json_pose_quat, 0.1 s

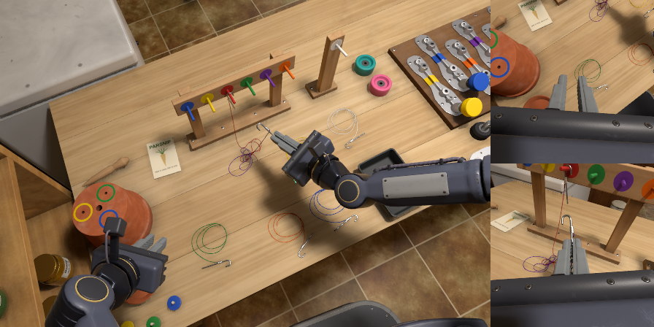R 635 51 140, 87 39 -30, 45 -86 22, 2. L 479 363 205, 48 -32 -82, -56 -83 0, 15. Camera 276 212 879, 40 -9 -91, -33 -94 -6
{"right": {"position": [0.635, 0.051, 0.140], "rotation": [0.055, -0.764, -0.255, -0.591], "gripper": 0.002}, "left": {"position": [0.479, 0.363, 0.205], "rotation": [0.088, 0.911, -0.282, 0.289], "gripper": 0.015}}

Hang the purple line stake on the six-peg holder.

{"right": {"position": [0.645, 0.032, 0.150], "rotation": [0.048, -0.734, -0.197, -0.648], "gripper": 0.000}}
